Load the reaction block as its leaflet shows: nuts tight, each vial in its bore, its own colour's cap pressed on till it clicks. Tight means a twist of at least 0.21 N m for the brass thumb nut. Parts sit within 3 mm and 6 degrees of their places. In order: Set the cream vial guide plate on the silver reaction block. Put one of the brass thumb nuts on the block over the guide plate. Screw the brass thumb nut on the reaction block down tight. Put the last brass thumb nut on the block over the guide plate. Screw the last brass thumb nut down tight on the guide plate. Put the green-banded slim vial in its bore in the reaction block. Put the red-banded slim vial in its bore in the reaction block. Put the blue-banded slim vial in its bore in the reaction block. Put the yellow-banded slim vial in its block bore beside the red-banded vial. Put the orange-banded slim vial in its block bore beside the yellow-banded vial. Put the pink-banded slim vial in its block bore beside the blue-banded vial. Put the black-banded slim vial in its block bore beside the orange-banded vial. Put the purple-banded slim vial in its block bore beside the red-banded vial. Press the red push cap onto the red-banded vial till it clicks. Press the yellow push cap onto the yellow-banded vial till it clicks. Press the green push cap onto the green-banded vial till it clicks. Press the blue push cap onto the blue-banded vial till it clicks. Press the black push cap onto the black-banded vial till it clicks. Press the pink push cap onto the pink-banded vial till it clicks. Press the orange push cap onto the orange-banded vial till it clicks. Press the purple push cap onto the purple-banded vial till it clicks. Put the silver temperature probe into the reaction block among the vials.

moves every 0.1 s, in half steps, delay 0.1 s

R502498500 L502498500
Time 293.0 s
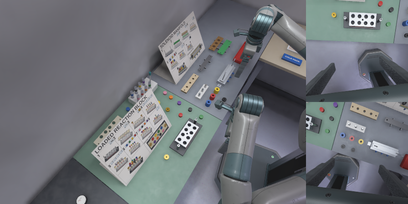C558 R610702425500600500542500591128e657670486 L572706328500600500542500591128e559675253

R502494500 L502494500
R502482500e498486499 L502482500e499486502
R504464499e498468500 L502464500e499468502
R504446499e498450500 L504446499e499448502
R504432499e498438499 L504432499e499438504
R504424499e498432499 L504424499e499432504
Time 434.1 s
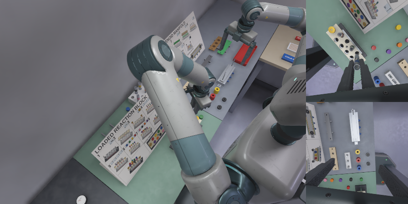C558 R600696438500600500565500424128e682649436 L546723371500600500460500592016e494596338

L501526496
L501554499501500499500e495548531
L500578497e475582540
L500586500e461604540
L500584497e467602537
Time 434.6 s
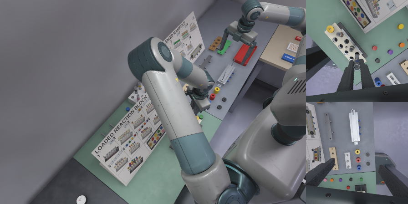C558 R600696438500600500565500424128e682649436 L546731371500600500460500592016e492606343

L500578497e469598532
L501572496e469598526
L501568496e466602520
L500560497e469592515
L500548497e476576510
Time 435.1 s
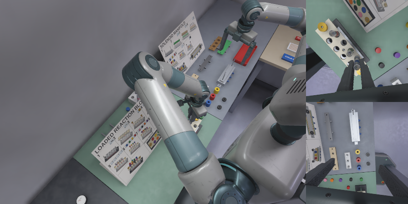C558 R600696438500600500565500424128e682649436 L546746371501600500460500592016e485624348

L500530497e487550507
Le492530503
hold
L500500497
hold
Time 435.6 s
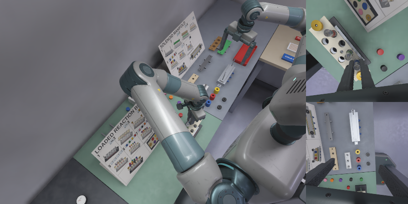C558 R600696438500600500565500424128e682649436 L546751371500600501460499592016e483630348

hold
L500502497500500500514
L500500497500500500508
hold
L500498497
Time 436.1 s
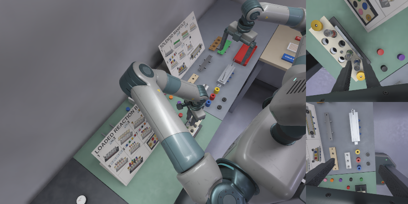C558 R600696438500600500565500424128e682649436 L546752371501600501460500592024e483631348

L500494497
L500468497
L500438497
L500402497e492426470
L496382501500502500500
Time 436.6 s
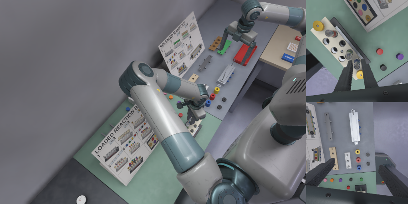C558 R600696438500600500565500424128e682649436 L546747371501600501460500592024e482625346

L473394522500512503500
L444420546499522504504
L418454571497532506500
L399476586497538506500
L392490591499542507500e466528486
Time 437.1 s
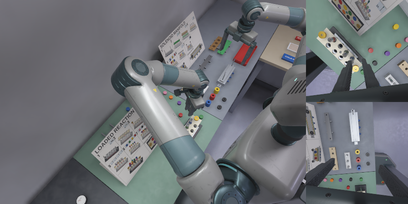C558 R600696438500600500565500424128e682649436 L537730378498600500471499596028e477618339

L390496594499544507500e472534492
L390498594500546508500e480532497
L390498594502546510500
L391498595502546510500
L387498596502544510500
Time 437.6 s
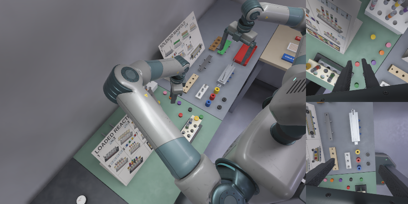C558 R600696438500600500565500424128e682649436 L516730397494600500500500600028e472624338

L388498598503544508500
L388498598503544508500
L390498596504544510500
L391498598504544510505e515548525
L391498598504546510500e522548529
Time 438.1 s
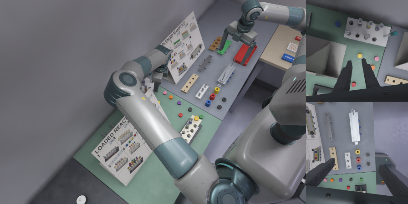C558 R600696438500600500565500424128e682649436 L495729416490599503529500596031e471633340

L393500596506544508497
L399516589506542508500
L413534578506536508500
L441556552
L468566527504514504500
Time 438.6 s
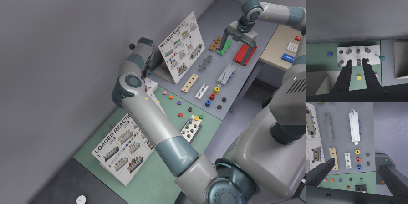C558 R600696438500600500565500424128e682649435 L475732434487599508554500584030e476645346

L487552510
hold
L500510500
hold
hold
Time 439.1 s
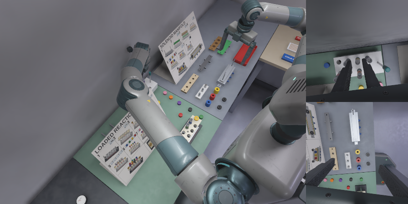C558 R600696438500600500565500424128e682649435 L473740437486599510558499582030e477650347

hold
L501518496
L501534496
L501550496
L500556497
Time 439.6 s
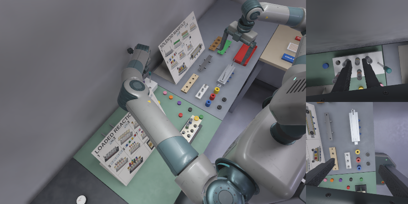C558 R600696438500600500565500424128e682649435 L473745437486598510558499582030e477653348

L500554497
L501548496
L500532497
hold
hold
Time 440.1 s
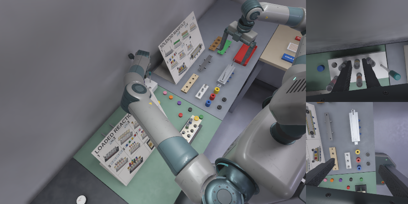C558 R600696438500600500565500424128e682649435 L473754437486599510558499582030e479659349

L500500497501500501470
L501498496
hold
hold
L499492496
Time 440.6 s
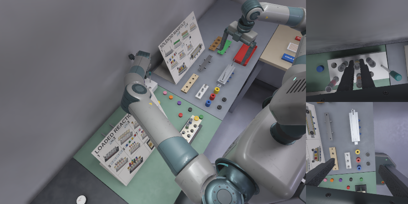C558 R600696438500600500565500424128e682649435 L473754437486598511558499582016e479659349

L499466496
L500432497
L501394496
L504368496
L513356496499496499500
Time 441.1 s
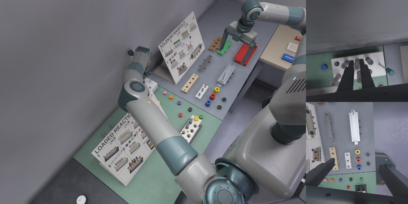C558 R600696438500600500565500424128e682649435 L473741437486598511558499582016e477651347

L525360494499492499500e514412500
L560398478499480499500e517422503
L590438456499468501500
L608474426500460500500
L606490402500456500500
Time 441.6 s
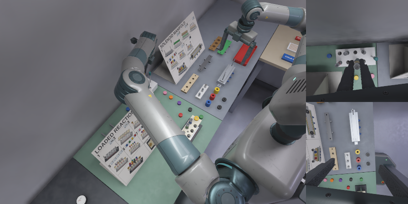C558 R600696438500600500565500424128e682649435 L485723433484598509546500589016e478634345

L597496383499456499500
L589500371497456497500
L583500366497456497500e490444470
L581500364499456499500
L581500362499456499500
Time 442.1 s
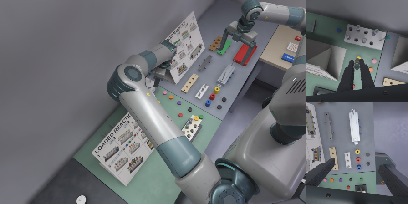C558 R600696438500600500565500424128e682649436 L502722410482598504518499598016e475622339

L581500362499456499500
L580500360499456499500e507454484
L580500363499458499500e514456488
L580500363499458499500e518458493
L581500362497458497500e523462497
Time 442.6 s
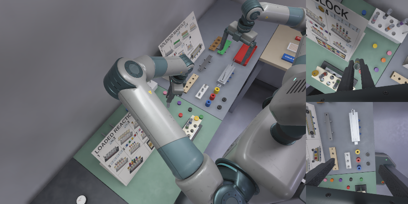C558 R600696438500600500565500424128e682649436 L518723384482598500490498599016e476611335

L581500362497456497500e527464501
L580500366499458499500
L572504380499462499500
L558506400499470499500
L539506432499480499500
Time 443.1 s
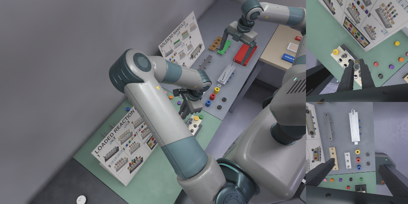C558 R600696438500600500565500424128e682649436 L532723360483598495464499593016e482605336

L521502462499488499500
hold
hold
hold
hold
L501528499
